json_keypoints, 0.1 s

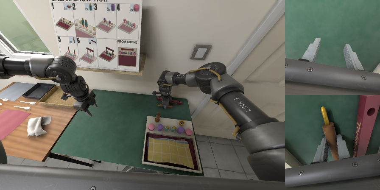R 590 -159 796, -1 -15 -99, 99 -10 0, 21. L 425 322 952, 0 0 -100, 99 -10 0, 55. Base. Head 3 49. Camera 128 4 1444, 66 3 -75, 5 -100 0
{"right": {"points": [591.5, -141.4, 914.9, 569.7, -157.4, 796.2, 610.5, -161.6, 796.3]}, "left": {"points": [424.7, 321.5, 1071.6, 462.0, 317.9, 951.6, 387.2, 325.6, 951.7]}, "base": [0.0, 0.0, 0.000], "head": [0.050, 0.849]}

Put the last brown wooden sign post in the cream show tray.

{"right": {"points": [590.7, -142.0, 927.5, 571.8, -158.1, 808.8, 607.0, -161.7, 809.0]}}
